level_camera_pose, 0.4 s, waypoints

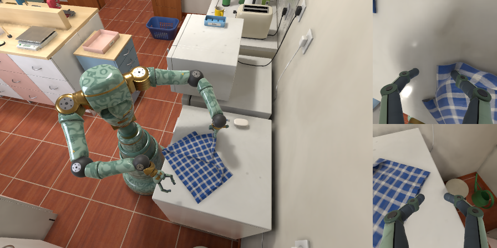R -92 829 230, 68 62 -40, -51 0 -86, 24, tips 0 -19 96, 0 17 96. L 124 902 551, -6 97 23, 3 24 -97, 41, tips 0 26 96, 0 -25 97. Camera 1784, -3 83 56, 100 3 0
R477707308568562460449500414024t500500500i500500500 L531726388494597523503524403041t500500500i500500500

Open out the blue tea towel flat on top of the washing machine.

R491716312567562459448500414028t500499500i500503500 L532723391490598515505516401041t500501500
